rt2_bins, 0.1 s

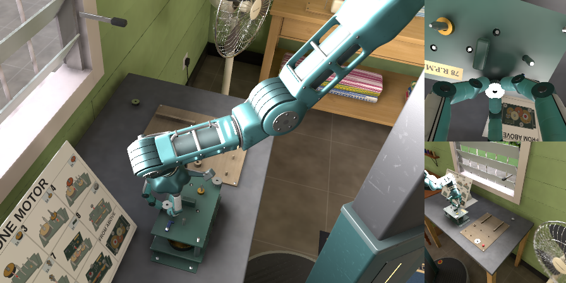R 172 416 94, 0 0 -100, -60 80 0, 19, tips 0 -18 151, 15 8 151, -16 9 151. Base. Camera -383 618 892, 63 -34 -70, -40 -91 9

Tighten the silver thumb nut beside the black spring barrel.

0 128 128 128 130 128 127 245 128 125 129 132 130 130 123 130 130 128 128 128
